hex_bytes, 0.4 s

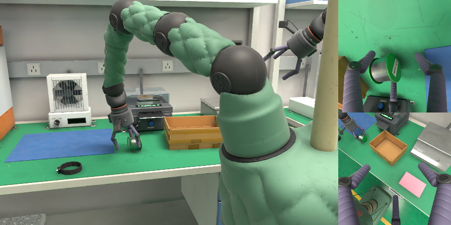R 370 115 1070, -56 66 50, 30 -40 87, 102. L -158 435 1126, 21 97 9, -89 22 -40, 88. Camera 463, 0 26 97, 100 0 0

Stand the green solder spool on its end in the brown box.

800800800800800800000802803807800800800838
